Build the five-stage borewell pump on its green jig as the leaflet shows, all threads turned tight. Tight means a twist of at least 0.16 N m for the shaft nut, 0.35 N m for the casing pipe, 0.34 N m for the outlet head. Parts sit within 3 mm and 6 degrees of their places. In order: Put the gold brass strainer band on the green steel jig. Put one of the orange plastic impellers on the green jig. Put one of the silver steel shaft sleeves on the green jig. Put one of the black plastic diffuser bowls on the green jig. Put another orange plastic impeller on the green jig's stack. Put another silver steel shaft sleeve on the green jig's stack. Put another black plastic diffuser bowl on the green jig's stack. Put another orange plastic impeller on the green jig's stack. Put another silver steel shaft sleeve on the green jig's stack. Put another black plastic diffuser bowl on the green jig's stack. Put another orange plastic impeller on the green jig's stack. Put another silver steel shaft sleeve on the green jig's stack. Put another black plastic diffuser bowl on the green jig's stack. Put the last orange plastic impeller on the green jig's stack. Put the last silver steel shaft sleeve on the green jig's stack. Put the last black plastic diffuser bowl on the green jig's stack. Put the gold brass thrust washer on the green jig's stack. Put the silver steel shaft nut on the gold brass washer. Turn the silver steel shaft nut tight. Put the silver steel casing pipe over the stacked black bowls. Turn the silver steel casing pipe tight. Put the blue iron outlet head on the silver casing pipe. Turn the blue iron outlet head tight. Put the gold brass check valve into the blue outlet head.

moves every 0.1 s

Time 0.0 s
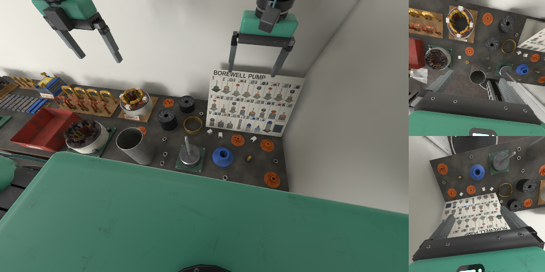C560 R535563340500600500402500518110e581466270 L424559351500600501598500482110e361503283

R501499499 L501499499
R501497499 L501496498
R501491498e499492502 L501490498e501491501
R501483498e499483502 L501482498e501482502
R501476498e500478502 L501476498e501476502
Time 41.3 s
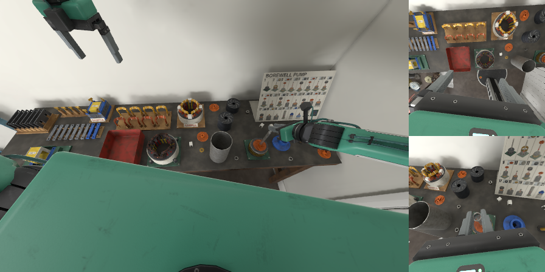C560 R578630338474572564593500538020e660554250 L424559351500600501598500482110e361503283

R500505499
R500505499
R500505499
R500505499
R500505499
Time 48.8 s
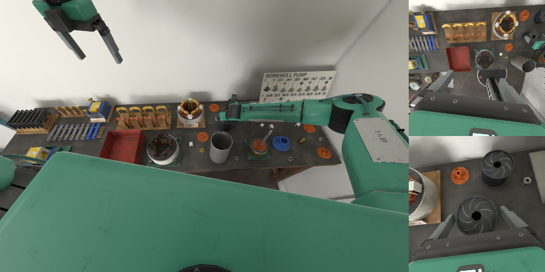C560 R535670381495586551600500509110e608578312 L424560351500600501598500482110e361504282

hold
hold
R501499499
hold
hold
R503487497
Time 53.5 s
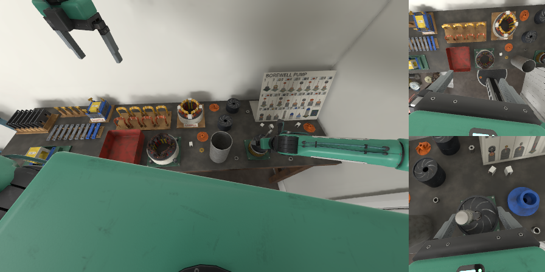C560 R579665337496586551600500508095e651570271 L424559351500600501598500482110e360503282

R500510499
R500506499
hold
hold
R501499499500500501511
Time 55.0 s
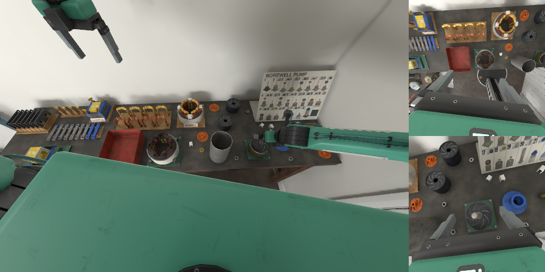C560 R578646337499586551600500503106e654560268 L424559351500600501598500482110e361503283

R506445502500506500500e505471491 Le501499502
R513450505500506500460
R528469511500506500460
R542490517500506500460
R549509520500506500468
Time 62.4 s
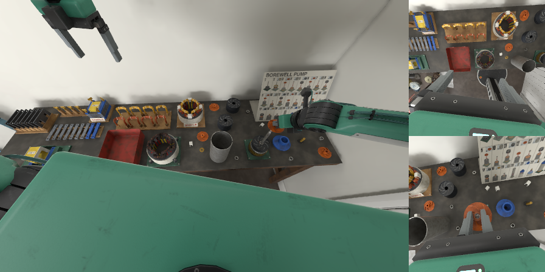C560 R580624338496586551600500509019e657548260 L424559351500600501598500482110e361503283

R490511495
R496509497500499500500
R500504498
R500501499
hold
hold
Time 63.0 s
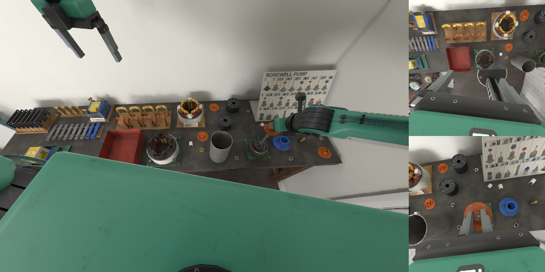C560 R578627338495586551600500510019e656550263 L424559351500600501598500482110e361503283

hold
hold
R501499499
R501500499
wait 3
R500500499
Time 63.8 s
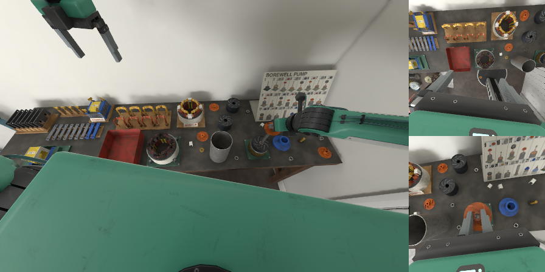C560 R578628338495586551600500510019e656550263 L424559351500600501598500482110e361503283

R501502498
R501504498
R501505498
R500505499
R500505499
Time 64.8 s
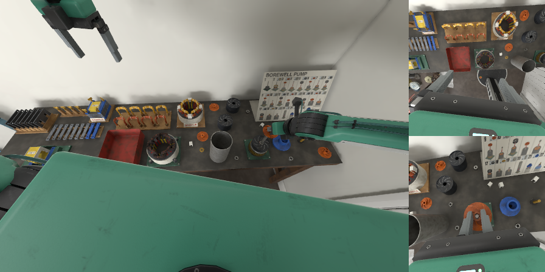C560 R579633337495586551600500510019e656553264 L424559351500600501598500482110e361503283

R500505499
R500505499
R500505498
R500504498
hold
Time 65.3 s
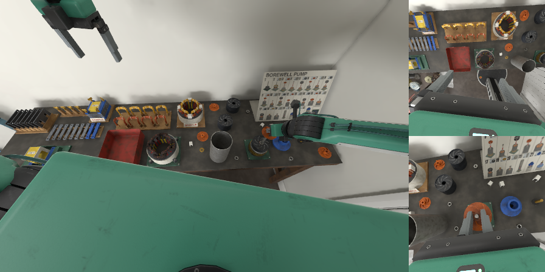C560 R579636337495586551600500510019e655555264 L424559351500600501598500482110e361503283

R500501499
hold
hold
R500509499
R500521499
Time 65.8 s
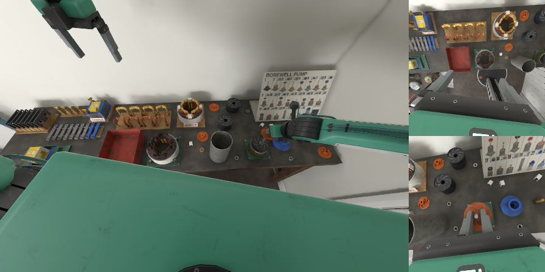C560 R579639338495586551600500510019e655555265 L424559351500600501598500482110e361503283

R500531498
R501534498e494515510
R500534499
R500530498
R500525498
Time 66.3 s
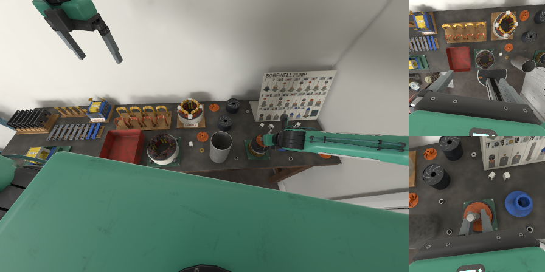C560 R579657337495586551600500510019e653565269 L424560351500600501598500482110e360504283

R500519498
R500513498
R500508498
hold
hold
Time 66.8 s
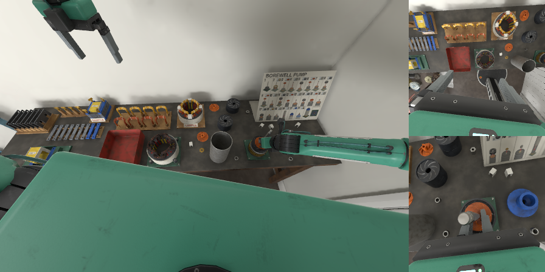C560 R579662337495586551600500509019e652568270 L424559351500600501598500482110e360504283

R500500498500500500511
hold
R501499499
hold
R500497500500500500506
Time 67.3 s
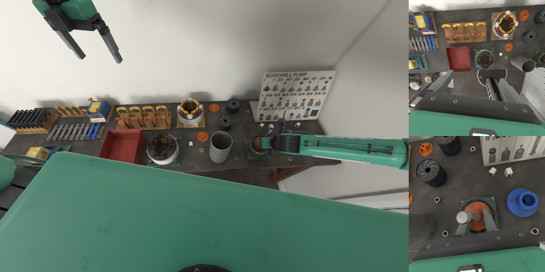C560 R579663337495586551600500509036e652568270 L424559351500600501598500482110e360504283

R500485499
R500472499
R500459499500499500500
R499450499500498500500
R499446499500497500500
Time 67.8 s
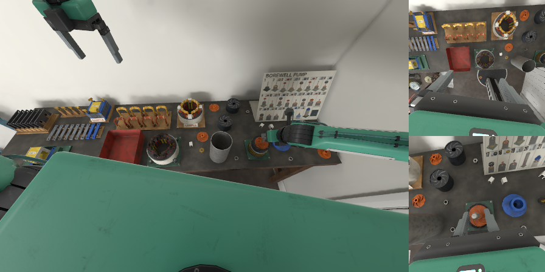C560 R579644337494586551599500512036e654560266 L424559351500600501598500482110e360504283

R497448498500497500500
R486456494500497500500e500477500
R473468489500497500500
R464493485500497500500
R459515482500497500500
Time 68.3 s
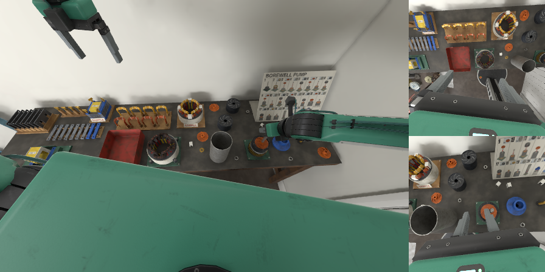C560 R569628333491586551599500517036e653551269 L424559351500600501598500482110e361504283

R459528481500497500500
R460533482500497500500
R466538484500497500500
R472542486500497500500
R480546489500497500500e481534518
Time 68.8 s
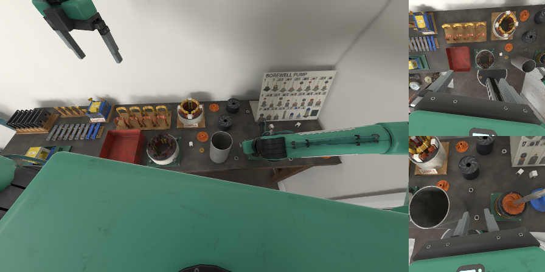C560 R549649325489586550598500522036e642567286 L424559351500600501598500482110e361504283

R487550492500497501500e483533511
R494548496500497501500
R499544498
R501537498501498500500
R501529498
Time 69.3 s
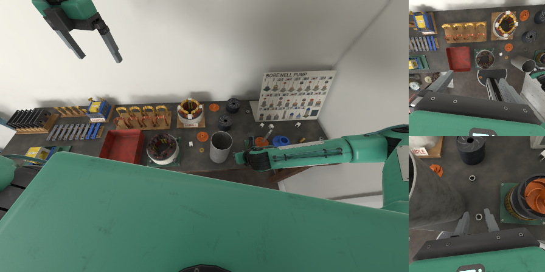C560 R546673324487586550596500526036e636582289 L424559351500600501598500482110e361504283

R500517499500499500500
R500510499
R500504499
R501502499
hold
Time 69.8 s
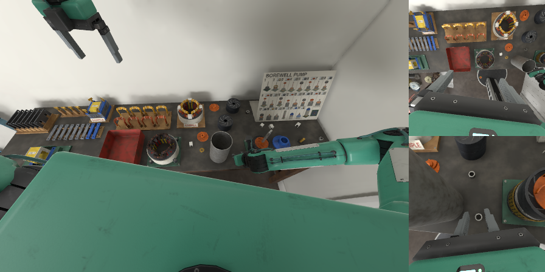C560 R546677324486586549596500527036e635586288 L424559351500600501598500482110e361504283

hold
hold
R501507499
R502516498
R501518498
R501515498
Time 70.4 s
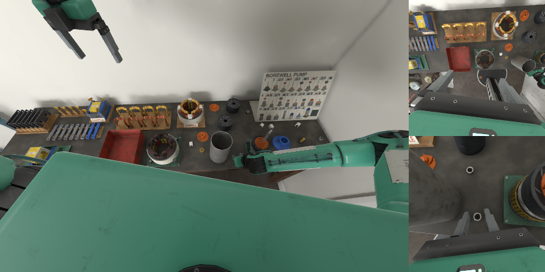C560 R547682323486586549596500527036e634589288 L424559351500600501598500482110e361504283

R500511499
R500507499
hold
hold
R500499499500500500475
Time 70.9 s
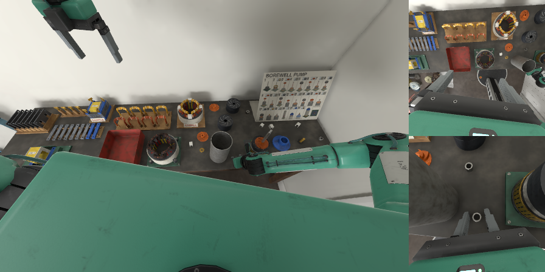C560 R547686323486586549596500527036e633591288 L424559351500600501598500482110e361504283

hold
hold
hold
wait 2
R501486499
R501472499
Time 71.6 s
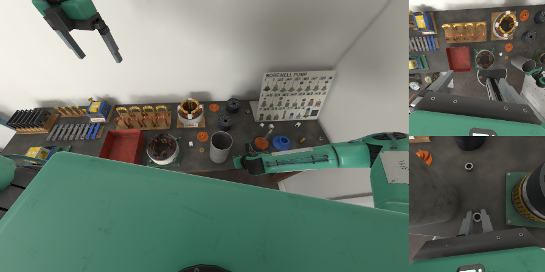C560 R546684323486586549596500527020e634590288 L424559351500600501598500482110e361504283

R501459499500502500500
R502452500500503500500
R506450502500504500500
R511450504500504500500
R517451507500504500500
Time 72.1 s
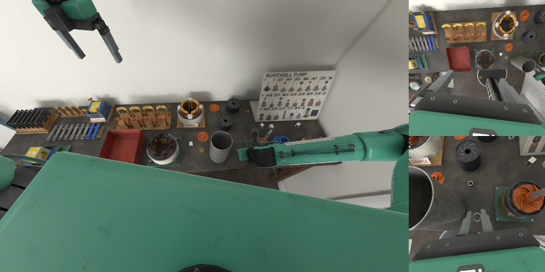C560 R549660324489586550598500522020e640576287 L424559351500600501598500482110e361504283

R523453509500504500500e518460487
R528457511500504500500
R532460513500504500500
R533462515500504500500
R534464515500504500500
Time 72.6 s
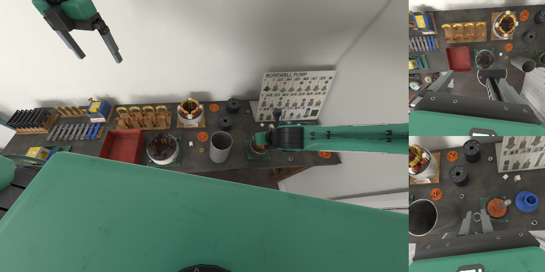C560 R563637331492586551599500515020e650557275 L424559351500600501598500482110e361504283

R533467514500504500500
R530473513500503500500
R524487510501502499500
R519500507501502499500
R510508504
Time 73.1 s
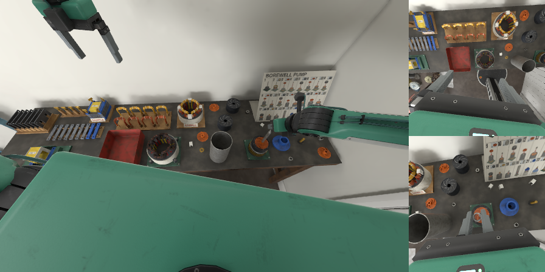C560 R577627337495586551599500510020e656550263 L424559351500600501598500482110e361504283

R503508501
R500504499
hold
hold
R500500498
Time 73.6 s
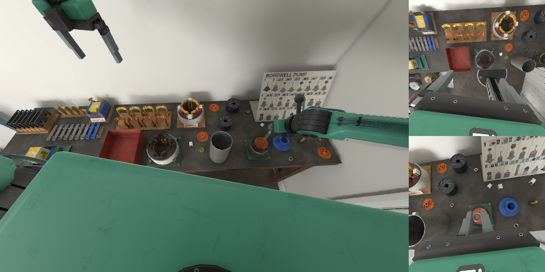C560 R579629338495586551600500509020e656551263 L424559351500600501598500482110e361504283

R500502499
R500504500
R500505500
R500505499
R500505499
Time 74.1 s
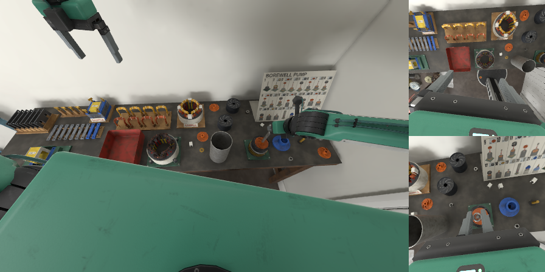C560 R579632338495586551600500509020e655552264 L424559351500600501598500482110e360504283

R500505499
R500505499
R500505499
R500505498
R500505498
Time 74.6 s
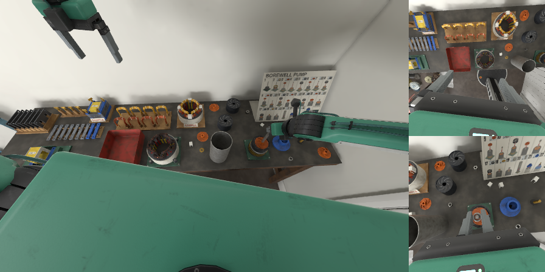C560 R579635338495586551600500509020e655554265 L424559351500600501598500482110e360504283

R500505499
R500505499
R500505499
R500503499
hold
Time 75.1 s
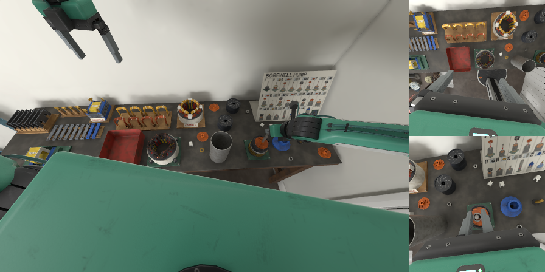C560 R579638338495586551600500509020e655555265 L424559351500600501598500482110e360504283

hold
R500512499
R500526499
R500535499
R500536498e494518510
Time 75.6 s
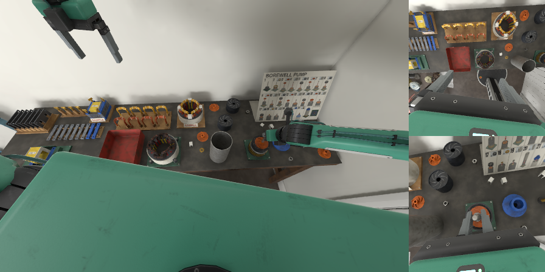C560 R579649338496586551600500509020e654560268 L424559351500600501598500482110e361504283

R500533498e494515510
R500525498
R500517498
R500510499
R500504499
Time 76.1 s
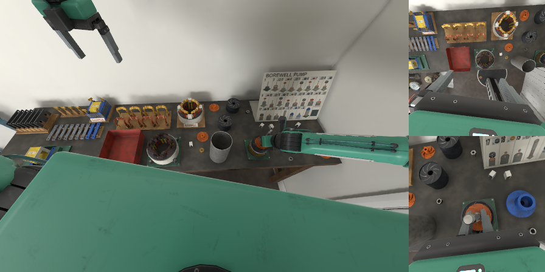C560 R578659338495586552600500509020e652566271 L424559351500600501598500482110e360504283

hold
hold
R500499499
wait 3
R500499499500500500511
hold
hold
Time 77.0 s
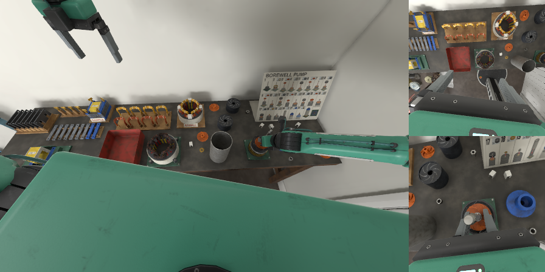C560 R578659338496586551600500509031e652566271 L424559351500600501598500482110e360504283

hold
R500494499500500500540
R500482499500500500540
R500468499500500500540
R499456500500500500539
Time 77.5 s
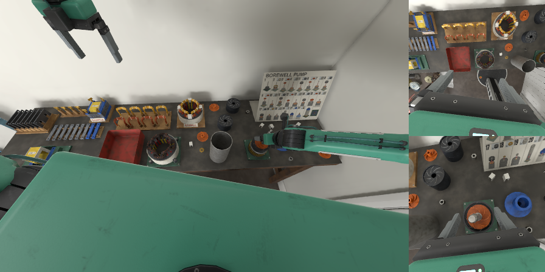C560 R578652338495586551600500509091e653562269 L424559351500600501598500482110e360504282

R494452505
R484458515
R474473525
R467495532
R464511536e467506550
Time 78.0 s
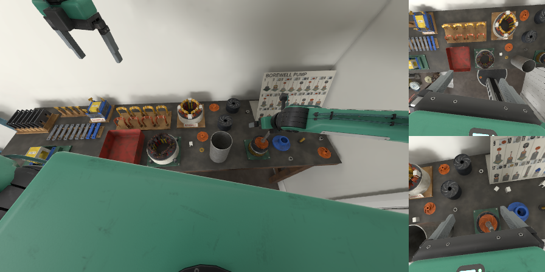C560 R569636348495586551600500509110e648554280 L424559351500600501598500482110e361503283

R463520535e464512548
R464521534e463515543
R465521533e462515539
R465522533
R465521533
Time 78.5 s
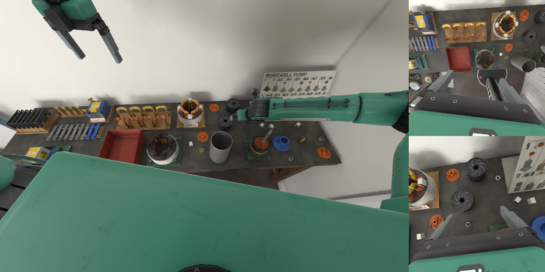C560 R550648366496586551600500509110e628562302 L424559351500600501598500482110e361504282

R466523532
R470525529
R476526523
R484525516
R492521508
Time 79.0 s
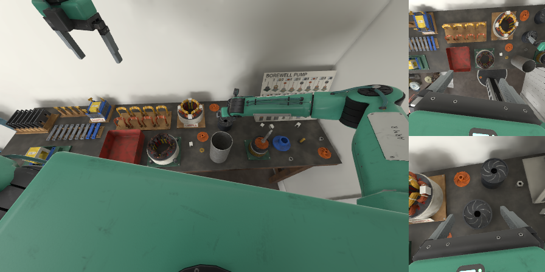C560 R535661380495586551600500509110e611572312 L424559351500600501598500482110e361504282

R498515502
R501509499
R501504498
R501501499
hold
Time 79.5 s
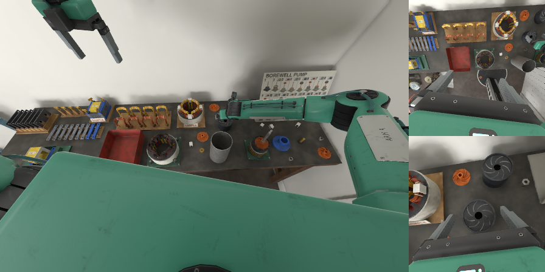C560 R534666381495586551600500509110e608575313 L424559351500600501598500482110e361504282

hold
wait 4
R502499499
hold
hold
hold
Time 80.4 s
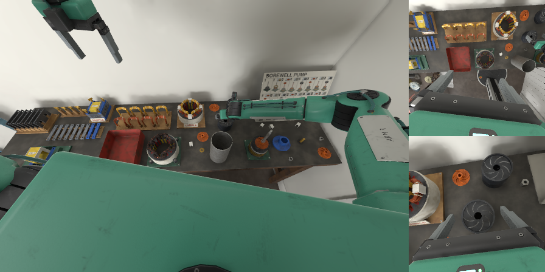C560 R535666381495586551600500509110e609575313 L424559351500600501598500482110e361504282

R500508499
R501518499
R501521499
R501518499
R501512499
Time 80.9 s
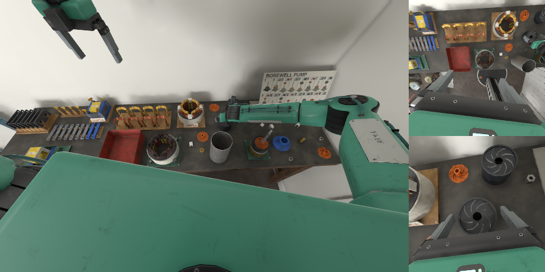C560 R535674382495586551600500509110e607580312 L424559351500600501598500482110e361504282

R500507498
R500502499
hold
R501499499
R501499499500500500476
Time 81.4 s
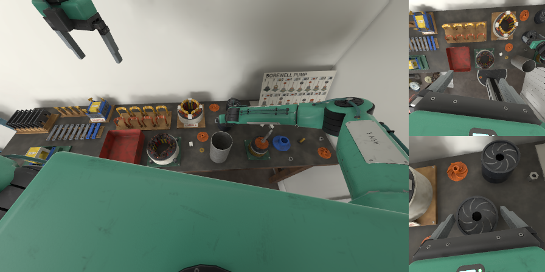C560 R535676382495586551600500509110e606582312 L424559351500600501598500482110e361504282

hold
hold
hold
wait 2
R502485496
R506470493
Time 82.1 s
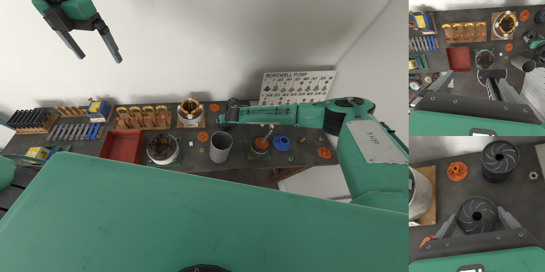C560 R535674381495586551600500509095e607580312 L424559351500600501598500482110e361504282

R513458488
R519453482
R523451478e532465487
R524453475e532465484
R525454475
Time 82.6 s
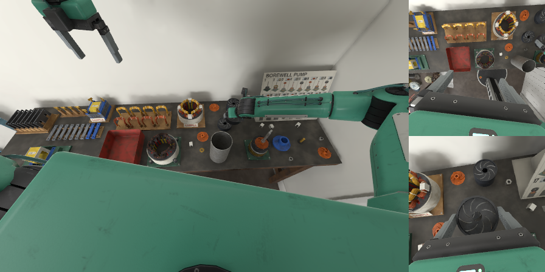C560 R544651372495586551600500509095e622564306 L424559351500600501598500482110e361504282

R524454475
R525453475
R525455475
R528458473
R530462470500501500500
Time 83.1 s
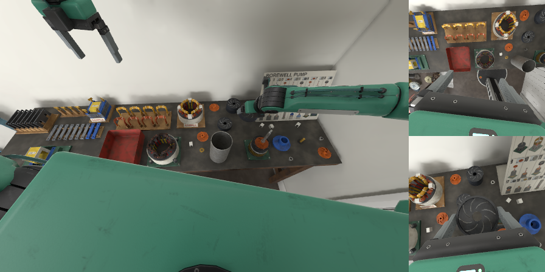C560 R557627359495586551600500509095e638549292 L424559351500600501598500482110e361504282

R534469466
R537479463
R538492462
R535503465
R526514474e516506467
